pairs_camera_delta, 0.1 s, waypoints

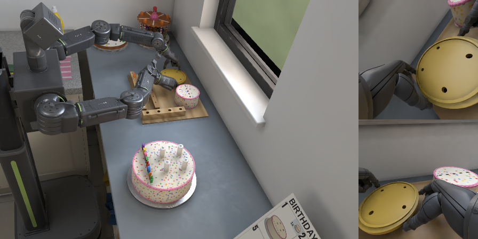R -49 -193 1688, 4 10 99, 97 22 -6, 52, tips 13 -6 104, 13 80 106, 5 36 63, -8 34 56, -18 33 50. L -42 -285 1790, -13 67 73, -99 -4 -13, 50, tips 13 2 104, 13 -84 105, 6 -37 62, -9 -33 55, -18 -33 50. Base. Camera 1909, 12 -74 -67

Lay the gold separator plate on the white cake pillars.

R: position x=+0 y=-2 z=+2 rotation rx=+0.0 ry=+0.3 rz=+0.3 grip=-6 thumb thumb_x=+0 thumb_y=+6 thumb_z=+0 index index_x=+0 index_y=+1 index_z=-1 middle middle_x=-1 middle_y=+0 middle_z=+0 ring ring_x=+0 ring_y=+0 ring_z=+1 little little_x=+0 little_y=+0 little_z=+0 | L: position x=+0 y=+2 z=-2 rotation rx=-0.3 ry=+0.4 rz=+0.4 grip=-7 thumb thumb_x=+0 thumb_y=-4 thumb_z=+0 index index_x=+0 index_y=+7 index_z=+0 middle middle_x=+0 middle_y=+0 middle_z=+0 ring ring_x=+0 ring_y=+0 ring_z=+0 little little_x=+0 little_y=+0 little_z=+0 | base forward=+0 left=+0 turn_left=+0.0
